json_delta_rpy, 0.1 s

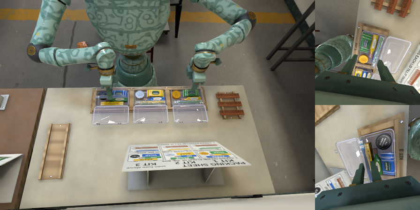R 413 -100 80, 42 -1 -91, -91 1 -42, 19. L 390 288 133, 0 -1 -100, 100 0 0, 60. Base. Camera 871 47 883, -44 8 -89, 6 100 6

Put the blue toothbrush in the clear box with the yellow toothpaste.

{"right": {"position": {"x": 2.2, "y": 1.0, "z": -4.7}, "rotation": {"roll": 0.0, "pitch": 0.4, "yaw": 0.0}, "grip": 0.08}}
